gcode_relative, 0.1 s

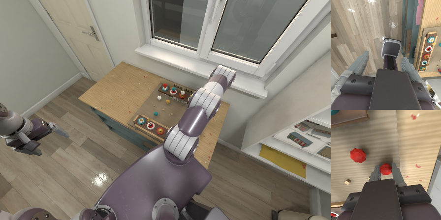R 132 -544 44, 0 0 -100, -95 -31 0, 34. L 415 176 413, 0 0 -100, 0 -100 0, 94. Base. Head -43 57. Camera -8 -49 901, 40 -36 -84, -68 -73 0

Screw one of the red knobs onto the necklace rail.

T1 G91 G1 X0.0 Y0.0 Z0.0 A0.0 B0.0 C0.0 S28.0
